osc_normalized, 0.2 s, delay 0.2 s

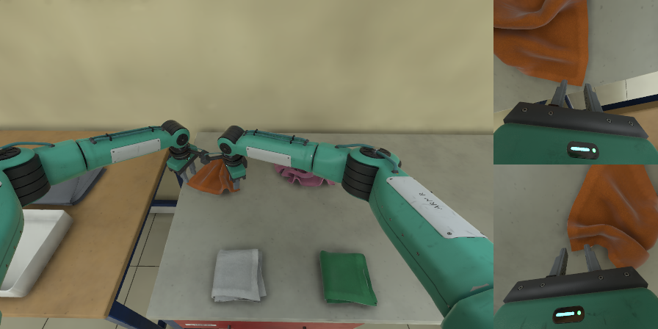R 659 47 849, 5 2 -100, 92 38 5, 34. L 692 219 847, 4 -3 -100, -87 50 -5, 34. Base. Head 0 46. Camera 138 1 1483, 69 0 -72, 0 -100 0

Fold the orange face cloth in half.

[0.002, -0.004, -0.052, -0.001, 0.001, -0.021, 0.39, 0.001, -0.001, -0.045, 0.000, 0.000, 0.000, 0.38, 0.000, 0.000, 0.000, 0.000, 0.000]
